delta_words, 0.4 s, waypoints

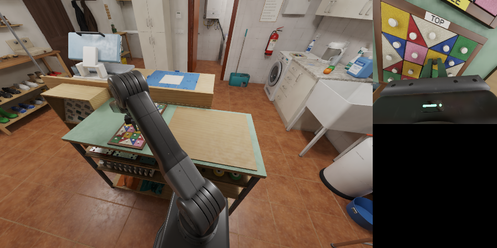R -335 637 653, 0 100 0, 97 0 25, 12. Base. Head 11 42. Camera 666, 0 67 74, 100 0 0

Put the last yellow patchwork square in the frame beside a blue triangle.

R down 1 tipaway 0 open 16 B500500500
